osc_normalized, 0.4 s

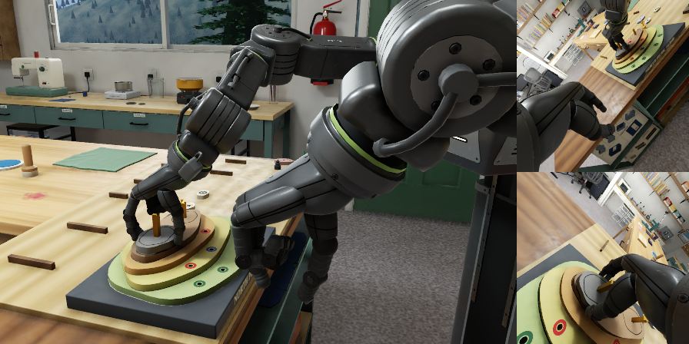R 611 34 87, 0 -1 -100, 88 -48 1, 53, tips 12 4 104, 20 69 105, 5 70 105, -8 34 51, -18 34 46. L 508 346 182, 0 0 -100, -73 68 0, 14, tips 12 -21 104, 13 -58 106, 6 -37 62, -8 -34 55, -18 -33 50. Base. Camera 599 630 366, -22 -93 -30, -97 23 1

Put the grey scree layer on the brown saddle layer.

[0.002, 0.005, 0.008, 0.000, 0.000, 0.000, -0.26, -0.001, -0.031, -0.001, 0.002, 0.016, 0.001, 0.000, 0.009, 0.001, 0.000, 0.000, 0.000, 0.000, 0.000, 0.000, 0.000, 0.000, 0.000, 0.000, 0.000, 0.000, 0.66, 0.000, 0.000, 0.000, 0.000, 0.000, 0.000, 0.000, 0.000, 0.000, 0.000, 0.000, 0.000, 0.000, 0.000, 0.000, 0.000, 0.000, 0.000]
